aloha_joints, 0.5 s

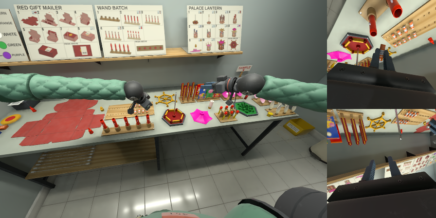R joints 121 87 -122 138 52 -30 42, 649 -330 302, 78 46 -42, -51 86 0, 36. L joints 96 38 -102 127 59 -68 42, 675 9 170, 47 -22 -86, 75 62 24, 12. Torso joints 627. Base. Camera 143 -15 613, 74 -11 -67, -15 -99 0
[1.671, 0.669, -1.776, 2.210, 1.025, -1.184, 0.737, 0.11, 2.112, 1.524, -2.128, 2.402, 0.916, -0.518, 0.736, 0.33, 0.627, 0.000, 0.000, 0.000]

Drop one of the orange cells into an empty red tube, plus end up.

[1.571, 0.710, -1.698, 2.271, 0.952, -1.212, 1.176, 0.00, 2.111, 1.524, -2.129, 2.401, 0.914, -0.517, 0.737, 0.33, 0.628, 0.000, 0.000, 0.000]
